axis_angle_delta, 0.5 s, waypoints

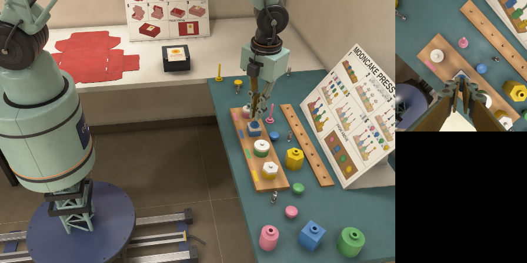R 733 -99 912, 0 0 -100, 60 -80 0, 8. Base. Camera 417 -946 1627, 10 73 -67, 99 -14 0

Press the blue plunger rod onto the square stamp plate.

rotation: 0.19 -0.98 0.01 0.1; gripper: 2.3
base: 0.0 0.0 0.0
